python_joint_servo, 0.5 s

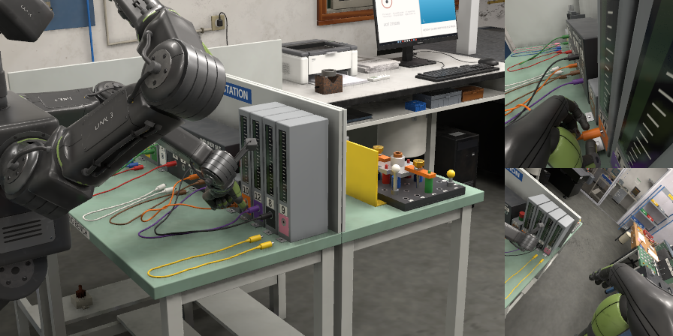R joints 142 49 -78 120 111 -105 75, 302 -168 440, 0 0 -100, 100 0 0, 96, tips 15 -12 123, 21 106 124, 4 106 125, -13 107 122, -28 104 102. L joints 88 15 -116 73 -127 89 -9, 624 182 34, 53 3 -84, 4 -100 -2, 7, tips 17 -31 107, 18 -63 108, 6 -44 71, -10 -40 65, -21 -39 58. Torso joints 380. Base. Camera -263 -1325 710, 50 81 -31, 85 -53 -3
right.servo_j([2.481, 0.864, -1.355, 2.101, 1.940, -1.834, 1.306])
right.gripper.move(0.096)
right.move_thumb(0.015, -0.012, 0.123)
right.move_index(0.021, 0.106, 0.124)
right.move_middle(0.004, 0.106, 0.125)
right.move_ring(-0.013, 0.107, 0.122)
right.move_little(-0.028, 0.104, 0.102)
left.servo_j([1.536, 0.262, -2.029, 1.281, -2.209, 1.557, -0.152])
left.gripper.move(0.007)
left.move_thumb(0.017, -0.031, 0.107)
left.move_index(0.018, -0.063, 0.108)
left.move_middle(0.006, -0.044, 0.071)
left.move_ring(-0.010, -0.040, 0.065)
left.move_little(-0.021, -0.039, 0.058)
torso.move(0.380)
base.move(0.000, 0.000, 0.000)

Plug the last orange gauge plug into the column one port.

left.servo_j([1.545, 0.285, -2.040, 1.328, -2.225, 1.533, -0.182])
left.gripper.move(0.005)
left.move_thumb(0.018, -0.034, 0.107)
left.move_index(0.018, -0.059, 0.108)
left.move_middle(0.006, -0.044, 0.074)
left.move_little(-0.022, -0.039, 0.060)
